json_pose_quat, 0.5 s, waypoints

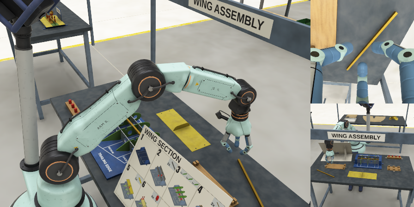R 593 -158 155, 6 -4 -100, 95 -29 7, 34, tips 0 -25 147, 22 12 147, -22 13 146. Base. Camera -125 -774 939, 42 73 -54, 87 -50 1
{"arm": {"position": [0.593, -0.158, 0.155], "rotation": [0.032, 0.804, 0.594, 0.014], "gripper": 0.034, "thumb": [0.000, -0.025, 0.147], "index": [0.022, 0.012, 0.147], "middle": [-0.022, 0.013, 0.146]}, "base": [0.000, 0.000, 0.000]}

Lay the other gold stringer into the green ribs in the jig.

{"arm": {"position": [0.651, -0.195, 0.067], "rotation": [0.042, 0.829, 0.556, 0.029], "thumb": [0.000, -0.024, 0.147], "index": [0.021, 0.013, 0.147], "middle": [-0.021, 0.013, 0.146]}}
